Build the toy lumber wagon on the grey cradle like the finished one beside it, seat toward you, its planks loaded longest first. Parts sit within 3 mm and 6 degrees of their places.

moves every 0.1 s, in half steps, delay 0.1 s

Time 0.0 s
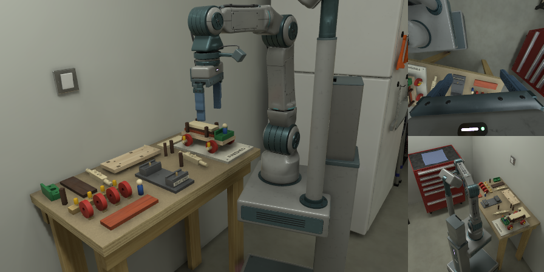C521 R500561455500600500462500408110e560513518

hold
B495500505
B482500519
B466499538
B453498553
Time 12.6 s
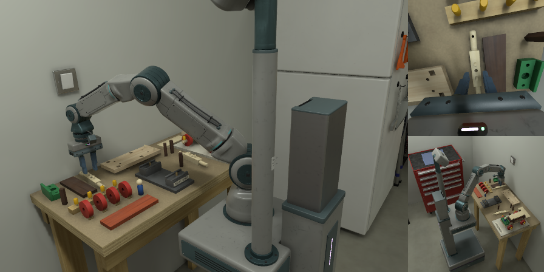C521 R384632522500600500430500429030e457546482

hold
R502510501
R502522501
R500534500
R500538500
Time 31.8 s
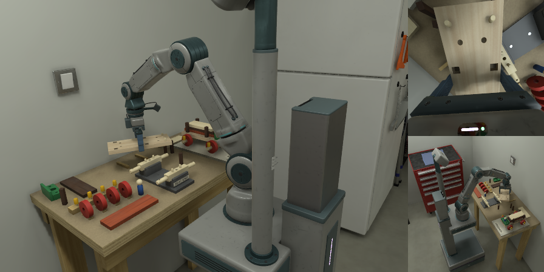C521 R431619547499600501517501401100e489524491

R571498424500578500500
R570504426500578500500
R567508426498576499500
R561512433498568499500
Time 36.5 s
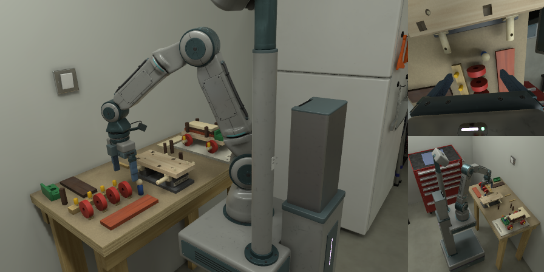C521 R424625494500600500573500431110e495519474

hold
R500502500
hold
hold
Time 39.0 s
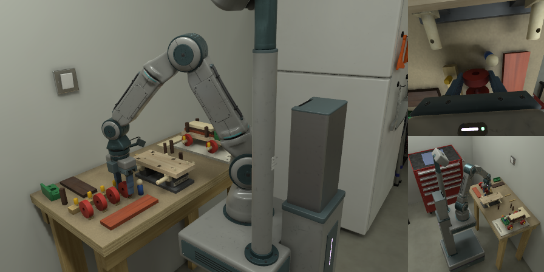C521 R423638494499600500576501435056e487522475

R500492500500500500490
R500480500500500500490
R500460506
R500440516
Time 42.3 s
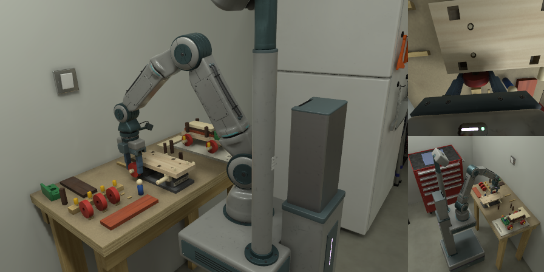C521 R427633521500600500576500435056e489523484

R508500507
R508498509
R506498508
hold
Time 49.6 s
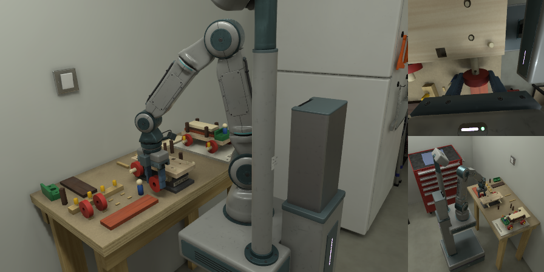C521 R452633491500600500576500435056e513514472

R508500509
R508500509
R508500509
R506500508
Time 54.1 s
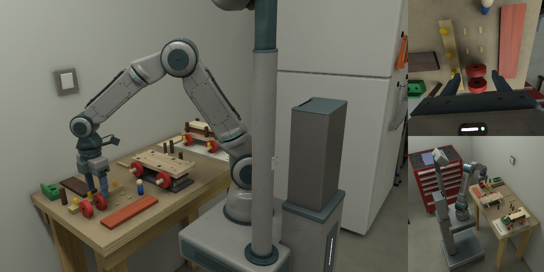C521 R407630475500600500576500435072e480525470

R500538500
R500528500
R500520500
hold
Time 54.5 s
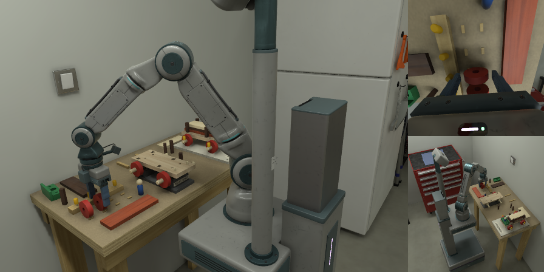C521 R406637475500600500576500435072e477527470

hold
hold
R502500501500500500460
R502500501500500500460
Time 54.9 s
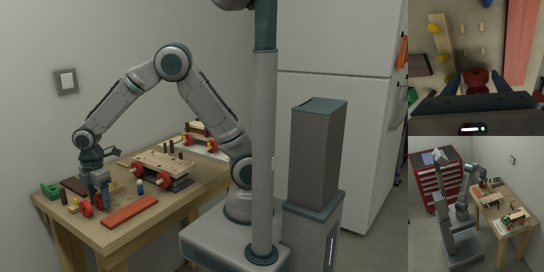C521 R407638475500600500576500435060e477527470

R500500500500500500460
R500500500500500500490
R500498500500500500490
R500486500500500500490
R500470503
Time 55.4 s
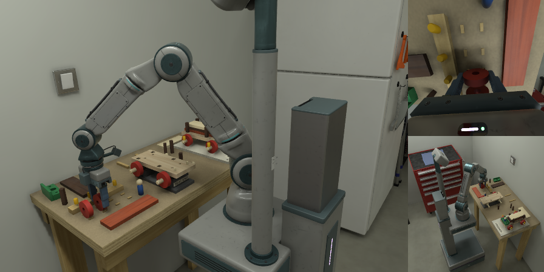C521 R407637475500600500576500435056e478527470

R510448516
R521432537
R535428560
R548436576
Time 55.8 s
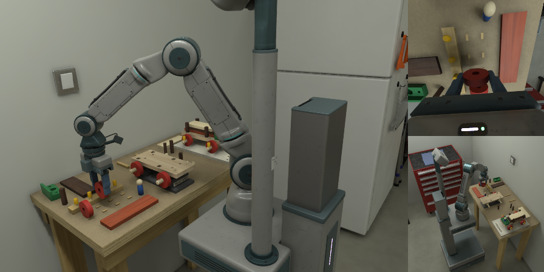C521 R411625481500600500576500435056e486522472

R554446587
R556454591
R556462594
R558470595
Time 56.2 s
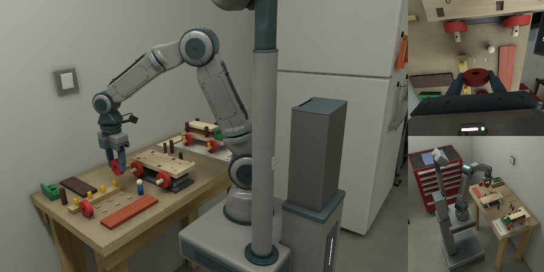C521 R422615500500600500576500435056e498518476

R559474597
R561478598
R561482598
R561488598
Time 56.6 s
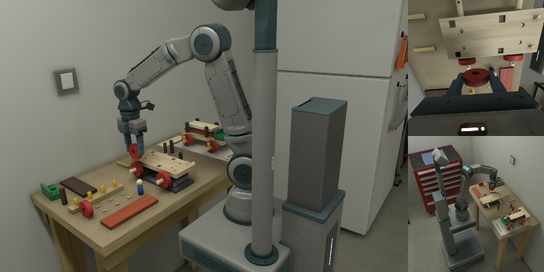C521 R435610519500600500576500435056e504516479

R559494599
R559502599
R558510598
R558522595e486508528
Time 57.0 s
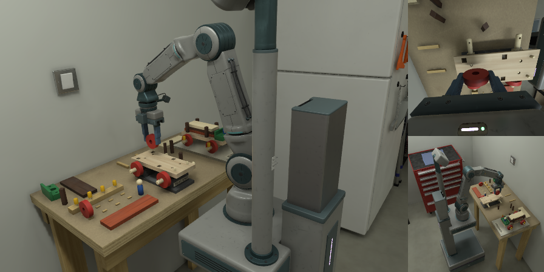C521 R447611540500600500576500435056e506517484

R554540587e478512531
R545560573
R530576548
R514582523
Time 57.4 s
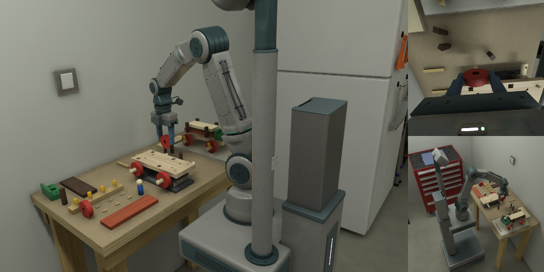C521 R457622555500600500576500435056e500520492

R503568505
R502544501
R501520498
R500506500
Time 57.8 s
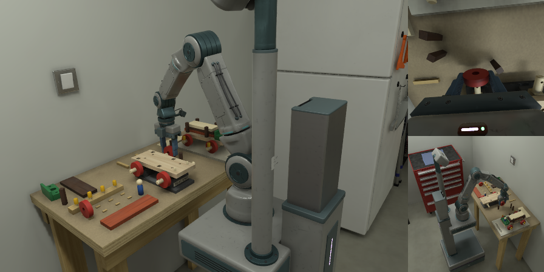C521 R457632555500600500576500435056e496522495

hold
R500500500
hold
R497500495
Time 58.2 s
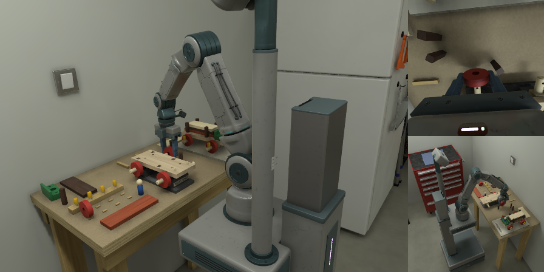C521 R457632555500600500576500435056e496522495

R492500493
R491500492
R494500492
R494500492
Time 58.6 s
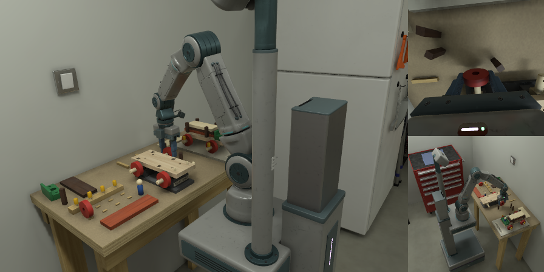C521 R456633554500600500576500435056e496522495

R492498491
R492498491
R492500491
R494500492
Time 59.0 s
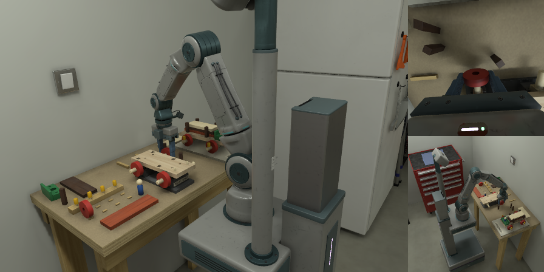C521 R454632552500600501576500435056e496522494

R492500491
R492500491
R492500491
R494500492
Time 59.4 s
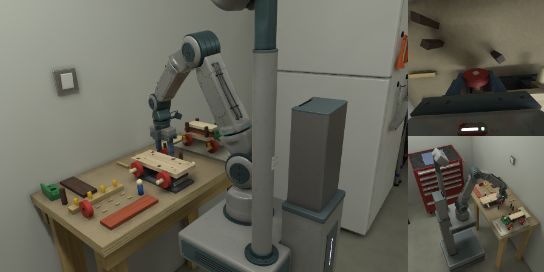C521 R453632550500600500576500435056e496522493

R494500492
R494500492
R492500491
R492498491
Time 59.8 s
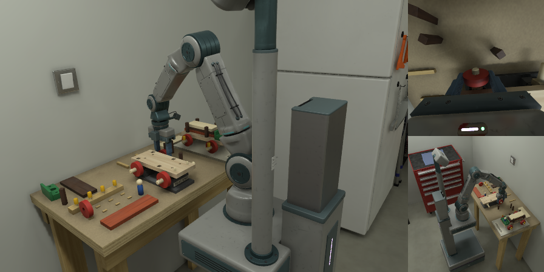C521 R451633549500600500576500435056e495522493

R492498491
R494500492
R494500492
hold
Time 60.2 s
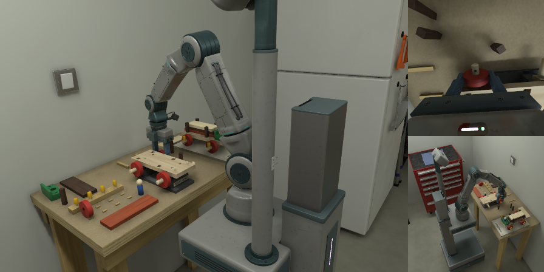C521 R450632547500600500576500435056e495522492

hold
R500500500
hold
R500500500500498500516
hold
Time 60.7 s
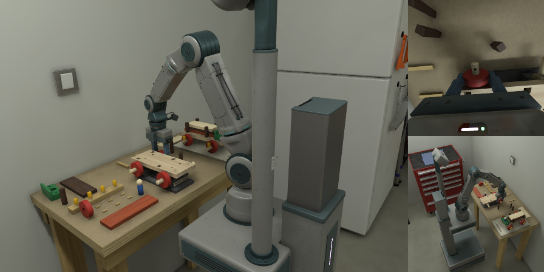C521 R450632546500600500576500436072e495522492

hold
hold
R500498500
R500486500
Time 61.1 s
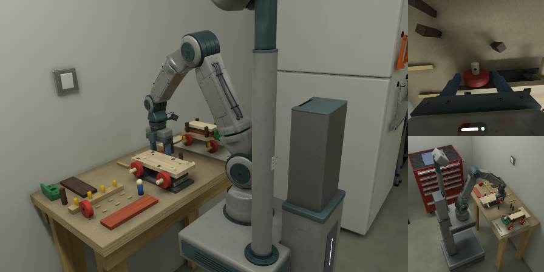C521 R450632546500600500577500436072e495522492

R500470500500502500500
R498452499
R494444492
R479450469
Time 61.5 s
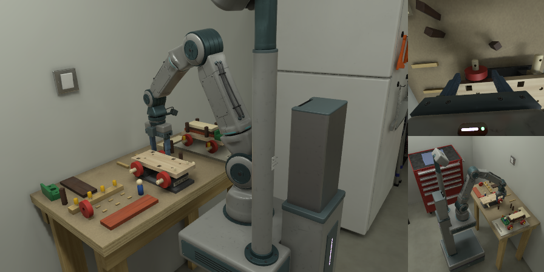C521 R449624546500600501576500435072e499520489

R465464440
R450480417
R442490405
R439498399
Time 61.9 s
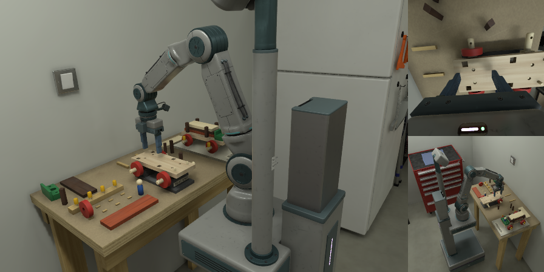C521 R440619531500600501576500435072e501518483

R439502399
R439504399
R438506401
R439510399e470508474
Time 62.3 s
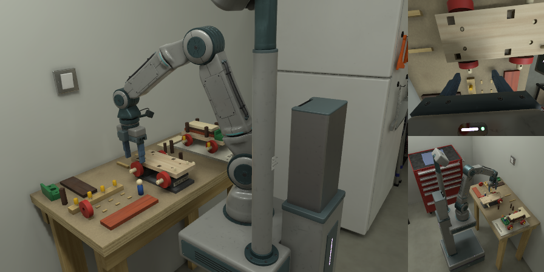C521 R427619510500600501576500435072e497519478

R439510399e467510471
R439512399
R438512401499502502500
R439514402
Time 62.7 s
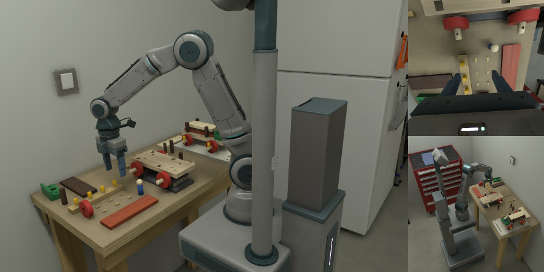C521 R414622490500600500576500435072e489521473

R439514402
R442516405
R447516414
R462514437
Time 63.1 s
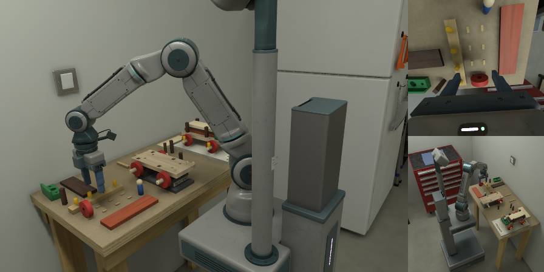C521 R402625470500600500576500434072e480526467

R476510461
R489504482
hold
hold
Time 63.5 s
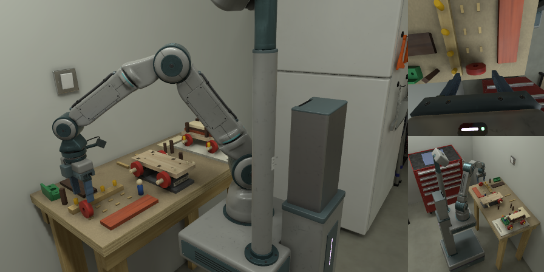C521 R398626465500600500576500434072e477528466

hold
hold
R500508500
R500518500
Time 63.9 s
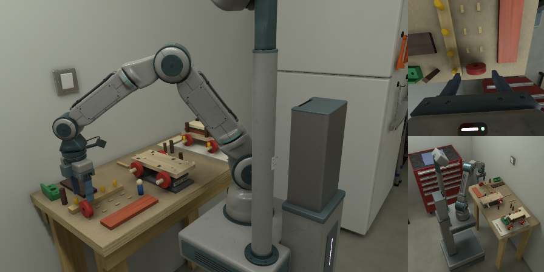C521 R398626465500600500576500434072e477528466

R500530500
R502538501
R502540501
R500538500
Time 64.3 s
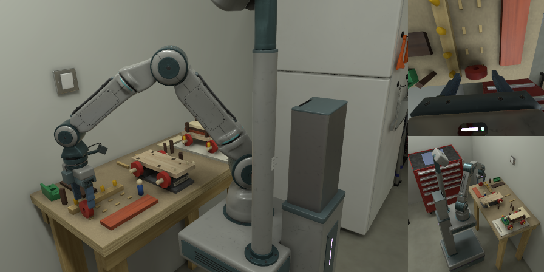C521 R399634465500600500576500434072e474530466

R500528500
R500520500
R500510500
hold
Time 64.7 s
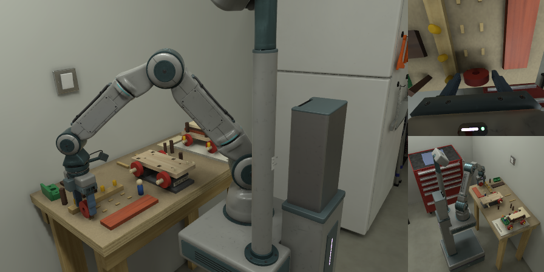C521 R398638465500600500576500434072e472531466

hold
hold
R500500500500500500460
R500500500500500500460
R502500501500500500460
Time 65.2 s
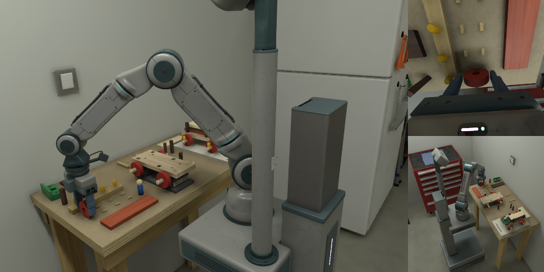C521 R398638465500600500576500435056e472531466

R502500501500500500490
R505494504500500500490
R511484509500500500490
R526472522
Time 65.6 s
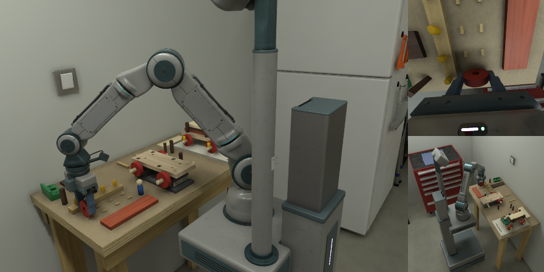C521 R399637466500600500576500435056e473530466

R549462538e552466508
R569454552
R579452561
R584456568
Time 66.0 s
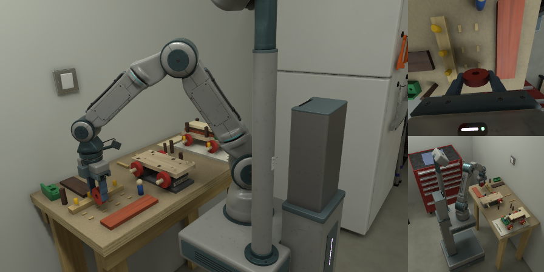C521 R412628475499600500576500435056e486522469

R587458568
R588458566
R588460566
R587464568
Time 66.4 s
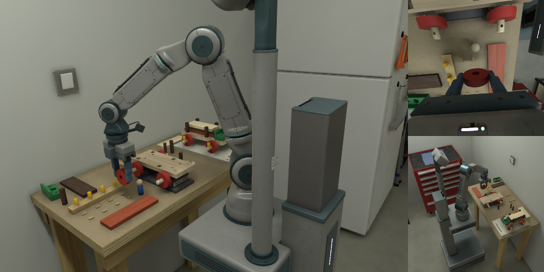C521 R430620489499600500576500435056e504516472

R587466568
R587468568500498500500
R588472569
R590474570
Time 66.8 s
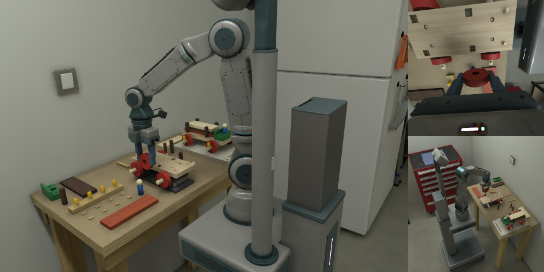C521 R448614503499600500576501435056e520513472

R590478570
R591482569
R591488572
R591498572
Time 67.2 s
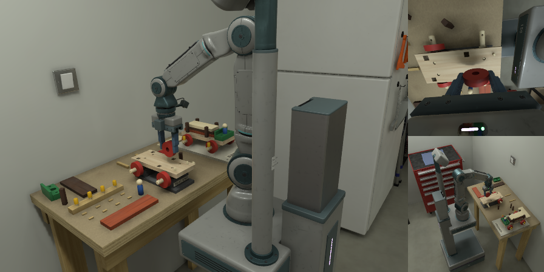C521 R467610517499600500576501435056e531513470

R590510570
R579528561
R560550547
R536572529
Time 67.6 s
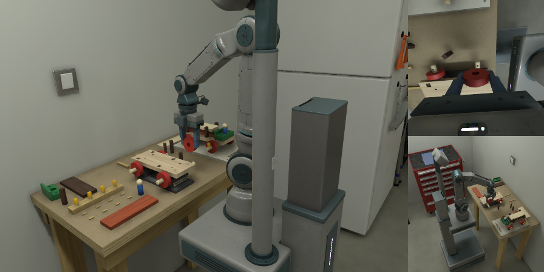C521 R484615529499600499576500435056e532513471

R515588513
R506582502
R500558500
R500532500
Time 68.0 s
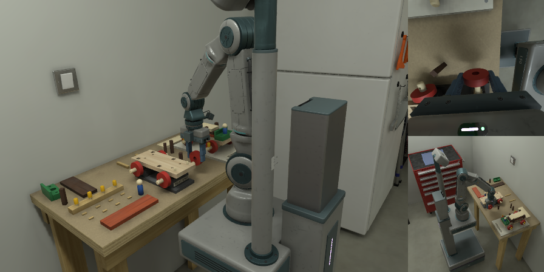C521 R486631531500600500576500435056e522513477

R500512500
hold
hold
hold
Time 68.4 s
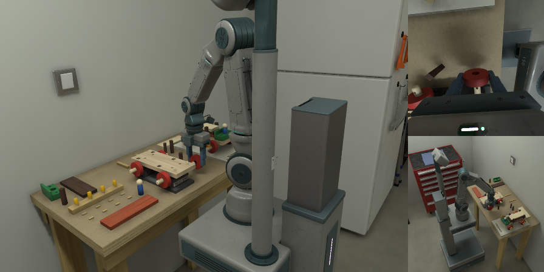C521 R486633531499600500576500435056e521513477

R498500499
R494500495
R492500491
R492500491
R494500492
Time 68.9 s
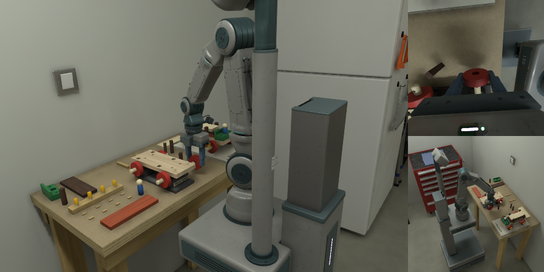C521 R485633530499600500576500435056e521513477

R494500492
R492500491
R492500491
R494500492
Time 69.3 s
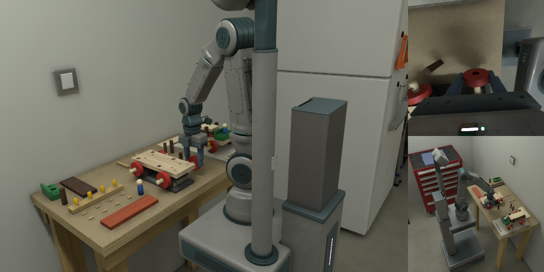C521 R483633528499600500576500435056e521513477

R494498492
R492498491
R492500491
R492500491
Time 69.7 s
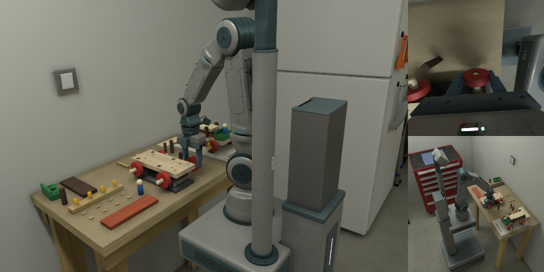C521 R482633526500600500576500435056e521513476

R492500491
R492500491
R492500491
R492500491
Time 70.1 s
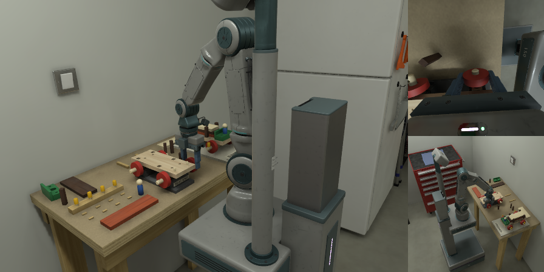C521 R480633524499600500576500435056e521513476

R494500492
R492498493
R491498492
R494500492
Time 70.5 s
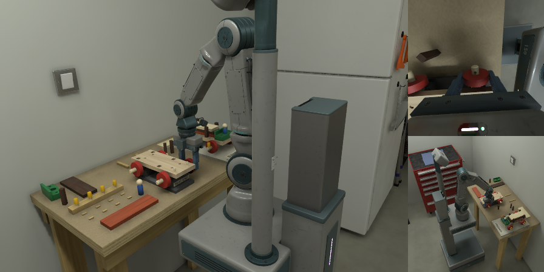C521 R479633523499600500576500435056e521513475

hold
hold
hold
R500500500500500500513
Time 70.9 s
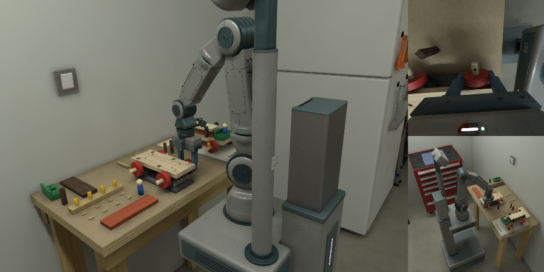C521 R478633522499600500576500435056e522513475

hold
hold
hold
R500492500
